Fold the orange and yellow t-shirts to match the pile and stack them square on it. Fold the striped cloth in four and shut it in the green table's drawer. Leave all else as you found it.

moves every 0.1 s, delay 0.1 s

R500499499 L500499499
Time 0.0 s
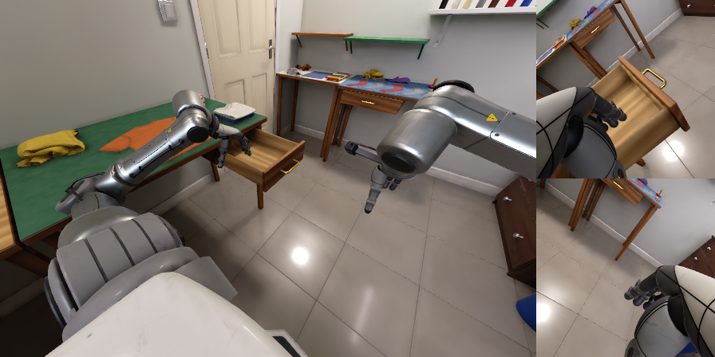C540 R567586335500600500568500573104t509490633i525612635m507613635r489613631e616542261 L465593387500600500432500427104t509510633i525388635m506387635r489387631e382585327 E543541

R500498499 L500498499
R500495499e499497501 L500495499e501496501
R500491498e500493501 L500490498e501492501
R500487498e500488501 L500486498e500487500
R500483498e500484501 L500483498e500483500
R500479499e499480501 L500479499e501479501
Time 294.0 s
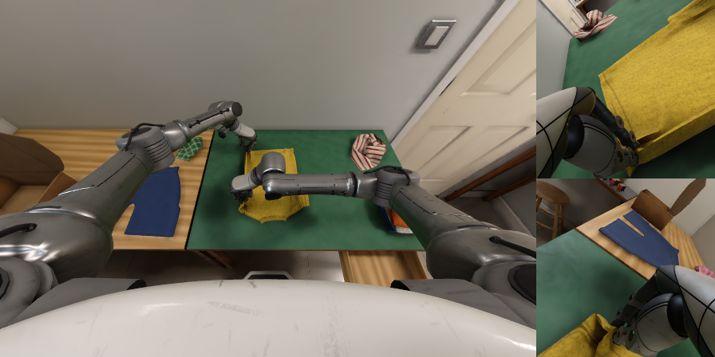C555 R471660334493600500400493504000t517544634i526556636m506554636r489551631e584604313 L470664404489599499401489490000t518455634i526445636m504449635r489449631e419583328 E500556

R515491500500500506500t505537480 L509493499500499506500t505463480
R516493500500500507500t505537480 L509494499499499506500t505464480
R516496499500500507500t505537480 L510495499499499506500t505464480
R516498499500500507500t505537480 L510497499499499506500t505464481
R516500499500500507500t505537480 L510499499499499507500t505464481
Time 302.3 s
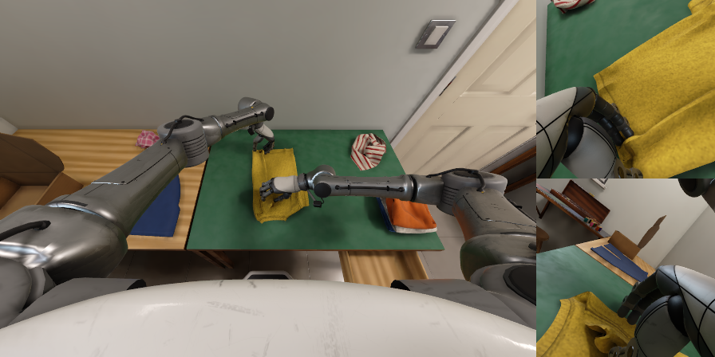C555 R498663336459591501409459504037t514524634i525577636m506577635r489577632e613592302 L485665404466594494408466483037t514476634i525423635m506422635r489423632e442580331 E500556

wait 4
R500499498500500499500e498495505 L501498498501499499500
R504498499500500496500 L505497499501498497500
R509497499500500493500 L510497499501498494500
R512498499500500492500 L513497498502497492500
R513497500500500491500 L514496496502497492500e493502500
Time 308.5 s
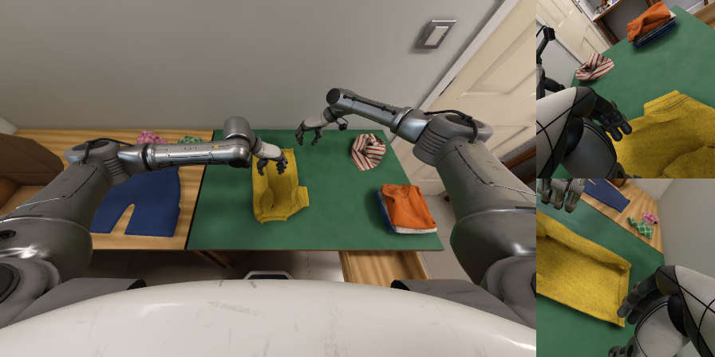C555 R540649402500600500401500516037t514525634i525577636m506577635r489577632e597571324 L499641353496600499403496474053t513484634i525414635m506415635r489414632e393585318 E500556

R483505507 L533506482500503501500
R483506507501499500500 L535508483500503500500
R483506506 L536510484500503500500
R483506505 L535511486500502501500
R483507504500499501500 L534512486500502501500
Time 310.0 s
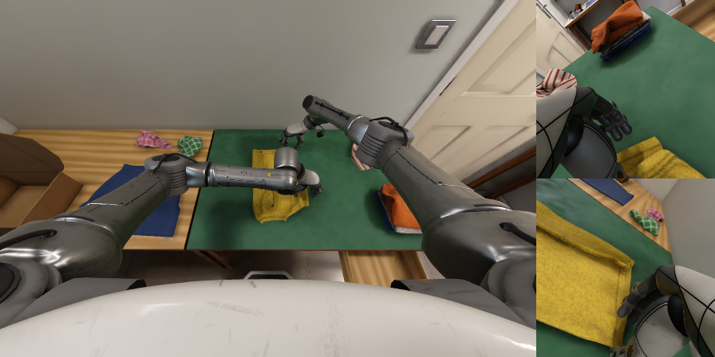C556 R523665409498600500401498512037t514525634i525577636m506577635r489577632e567581330 L533663340493600499401493485053t513484634i525414635m506414635r489414632e426600320 E500556

R498507495 L500511498
hold
hold
hold
hold
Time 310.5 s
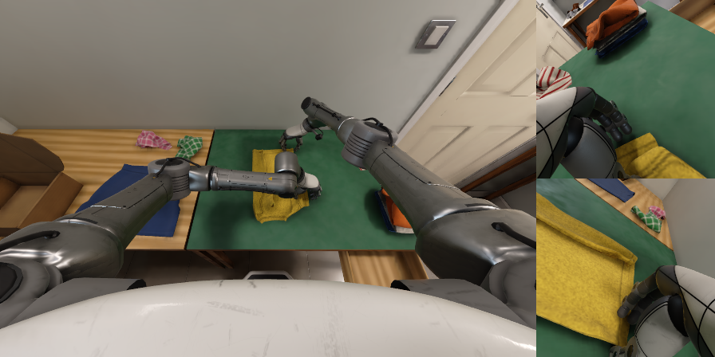C555 R523668410498600500401498512037t514525634i525577636m506577635r489577632e558581331 L533667340493600499401493486053t513484634i525414635m506414635r489414632e427602319 E500556

hold
R499495495
R499493493 L499499499
R500494491
R501496491
R500499491
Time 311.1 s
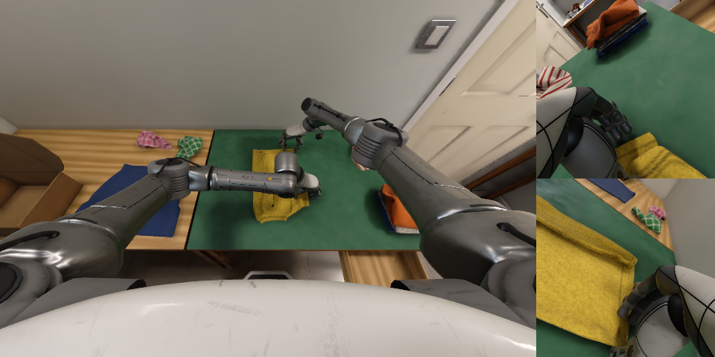C555 R523667408499600500401499512037t514525634i525577636m506577635r489577632e566581330 L533667340493600499401493486053t513484634i525414635m506414635r489414632e427602319 E500556

R499500493
R499500495
hold
R500498497
hold
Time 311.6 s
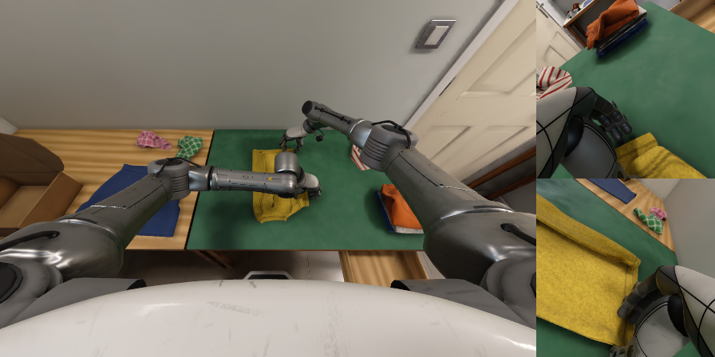C555 R523667407498600500401498512037t514525634i525577636m506577635r489577632e570582329 L533667340493600499401493486053t513484634i525414635m506414635r489414632e427602319 E500556

hold
hold
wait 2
R500497497
hold
R500498497
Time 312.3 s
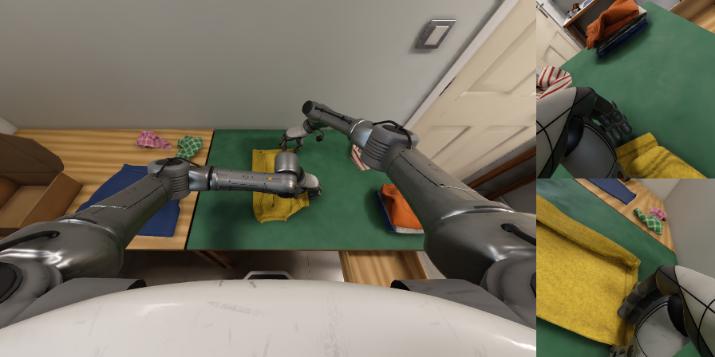C555 R524667406498600500401498513037t514525634i525577636m506577635r489577632e571582329 L533667340493600499401493486053t513484634i525414635m506414635r489414632e427602319 E500556

hold
hold
R499499497
R499500497 L499501499
R499501497 L499502499
R500501498 L499502499
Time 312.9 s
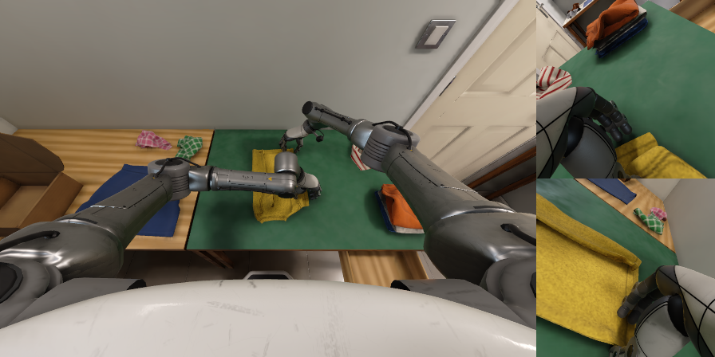C555 R523668406498600500401498512037t514525634i525577636m506577635r489577632e571582329 L533667340493600499401493486053t513484634i525414635m506414635r489414632e427602319 E500556

R500501498 L499502499
R499501498 L499502499
R499501497 L500502499
R499501497 L500502499
R500502497 L499502499
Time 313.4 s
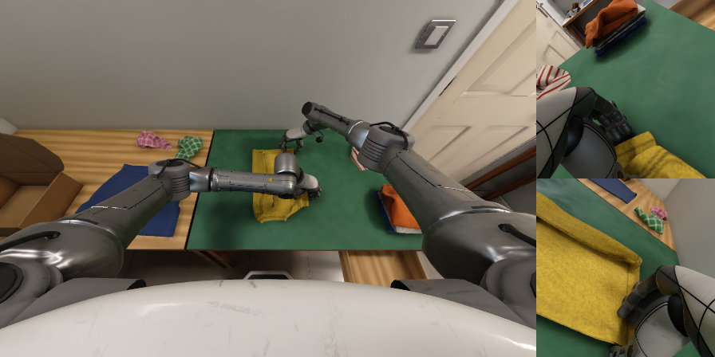C555 R523669407498600500401498512036t514525634i525577635m506577635r489577632e569583329 L533669340493600500401493486053t513484634i525415635m506415635r489414632e427603319 E500556

L499502499
hold
Rm500500501 Li501499501
hold
R499502497t501504500i500497500m500497500r500496500 L498502499t501495500i500503500m500503500r500504500
R498501497t501505500i500495500m500495500r500495500 Li500505500m500505500r500505500
R498501498i500495500m500495500r500495500 L497502498t501495500r500505500
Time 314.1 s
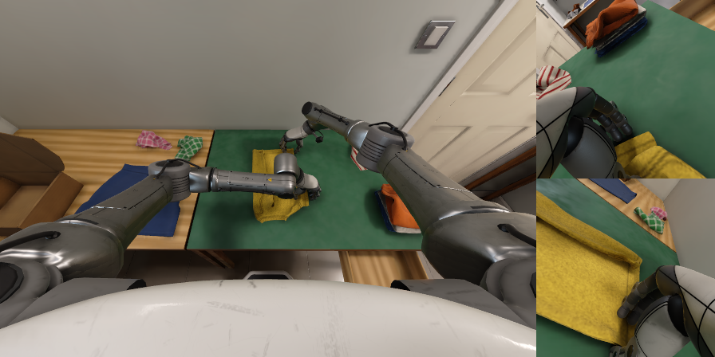C555 R523669407498600501401498512036t514524634i525576635m506576635r489576632e568583330 L533669341494600500401494485052t513483634i525415635m506415635r489415632e427603319 E500556

R498501498t501505500i500495500m500495500r500495500 L496502499t501496500m500505500r500505500
R498501497t501505500i500495500m500495500r500495500 L495502499t501496500i500505500m500504500r500505500
R498501497t501505500i500495500m500495500r500494500 L495502499t501496500i500505500m500504500r500505500
R498501497t501505500i500495500m500495500r500494500 L496502498t501496500i500505500m500504500r500505500
R498501498t501505500i500495500m500495500r500494500 L496502498t501496500i500506500m500504500r500506500
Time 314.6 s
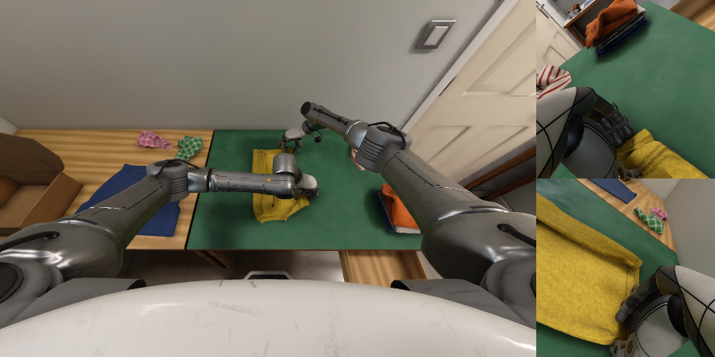C555 R522669407498600500401498512021t515532634i525569636m506568635r489568632e567583329 L532669340494600500401494486039t514476634i525420636m506423635r489424632e426603318 E500556

R498501498t501505500i500495500m500495500r500494500 L496502498t501496500i500506500m500504500r500506500
Rt501505500i500494500m500495500r500494500 L496502499t501496500i500506500m500504500r500506500
R499501497t501505500i500494500m500495500r500494500 L496502499t501496500i500506500m500504500r500506500
R498501497t501505500i500494500m500495500r500494500 L496502499t501496500i500507499m500505500r500506500
Rt501505500i500493500m500495500r500494500 L496502498t501496500i500507499m500505500r500506500
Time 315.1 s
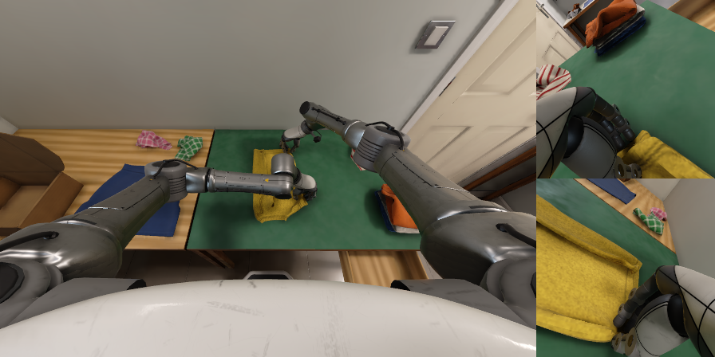C555 R521669407498600500401498512006t517539635i525561636m506560635r489558632e566583330 L531669340494600500401494486027t515471634i525426636m506429635r489433632e425603318 E500556

R498501497t501506500i500493499m500495500 L496502498t501496500i500506500m500505500r500506500
R498501497t501507500i500493499m500495500 L497501498t501496500m500505500r500506500
R498501497t501504499m500494499 L497502498t501496500i500505500m500505500r500506500
R498501497t502519493i497491496m500495497 L497502499t501495500i500506500m500505500r500506499
Rt504534486i495484493m499490495 L497502499t501495500i500506500m500506500r500506499
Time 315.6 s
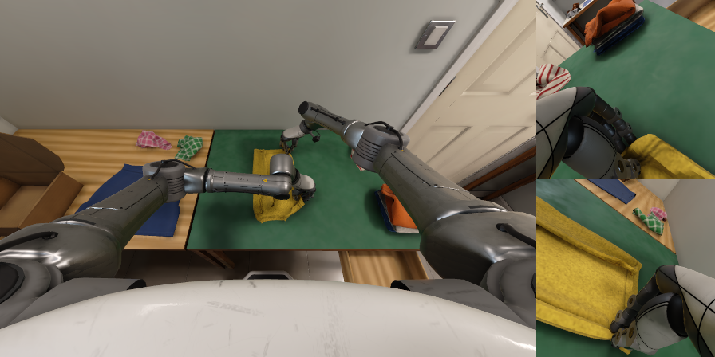C555 R520668407498600501401498513000t517540636i526553635m507555636r489552632e565583330 L529669340493600500401493486013t516465634i525435636m506437636r489443632e424603318 E500556

Rt506544478i493478489m499487493 Lt501495500i499506500m500506500
Rt506543478 Lt501494499i499507499m500506499
Rt506541478 Lt500498499i499508499m500507499
Rt506541478 Li500507499m500507499
Rt506541478 Li500507498m500507498
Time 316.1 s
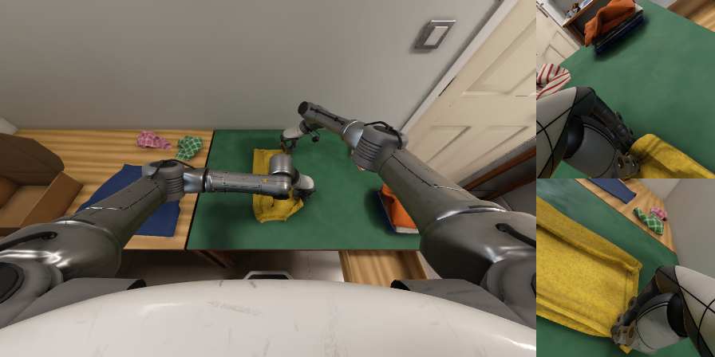C555 R520669407498600500401498513000t517544635i524548634m509555636r489552632e565583330 L529669340493600500401493486006t516465635i525443636m506443637r489448631e423603318 E500556

Rt506541478 Lt502483495i498509496m500505496
Rt506541478 Lt504468488i496514493m499509494
Rt506542478 Lt506458481i494520490m499512493
Rt506542478 L499501499t505460481
Rt506542478 Lt505461481
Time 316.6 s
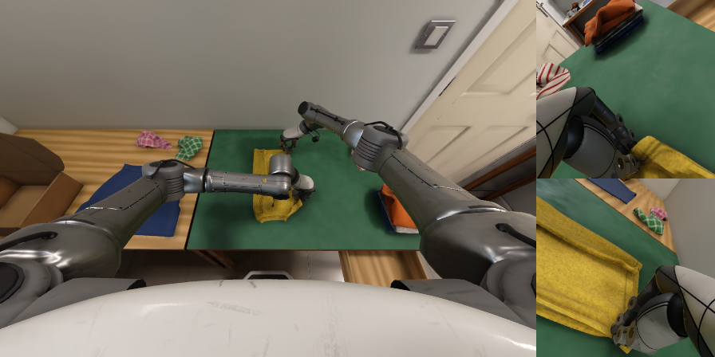C555 R520669407498600500401498513000t517543635i525549634m509555636r489552632e565583330 L529669340493600500401493486002t516462634i526445636m508443636r489448631e423603318 E500556

Rt506542478 Lt505461481i494521490m497514493
Rt506542478 Lt505461481
Rt506542478 Lt505460481
Rt506542478 Lt505460481i494523489m498515492
Rt506542478 Lt505460481
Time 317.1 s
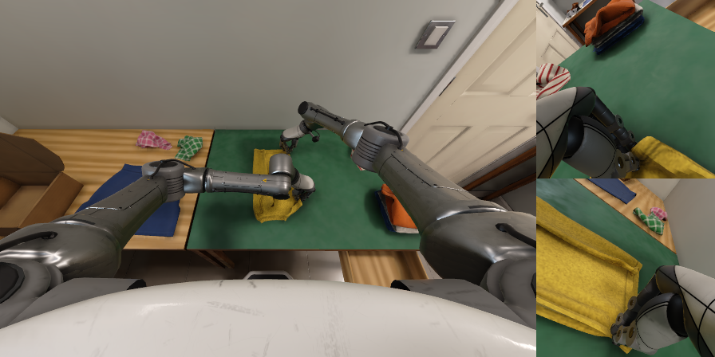C555 R520669407498600500401498513000t517543635i525549634m509555636r489552632e565583330 L529669340493600500401493486001t517461634i525445636m506443637r489448631e423603318 E500556

Rt506542478 Lt505460481
Rt506542478 Lt505460481
Rt506542478 Lt505460481
Rt506542478 Lt505460480
R499500498t506542478 L499501499t505460480
R498499498500500499500t506542478 L497499499500500499500t505460480m503514493
R497498497501501498500t506542478 L495497499500500497500t505460480
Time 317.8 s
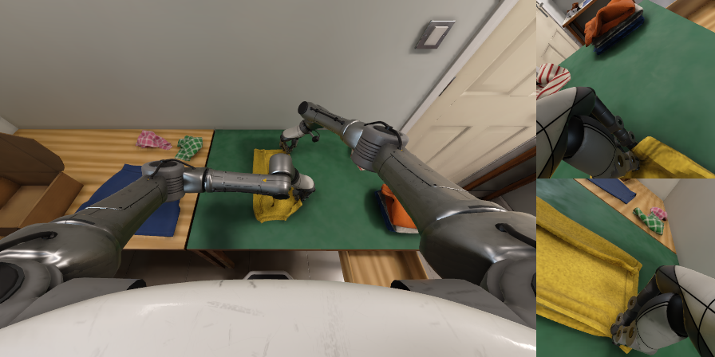C555 R520668407498600500401498513000t517543635i525549634m509555636r489552632e565583330 L529668340493600500401493486000t517461635i526445636m503444636r489448631e423603318 E500556

R496496497501501498500t506542478 L493495498500500497500t505460480m500515492
R496495496501501498500t506542478 L493493498500501497500t505460480i493524488m496516492
R495493497501501498500t506542478 L492492498500501496500t505460480
R495493497501501497500t506541478 L491491498500500496500t505460480
R494493498501500497500t506541478 L490490498500500496500t505460480
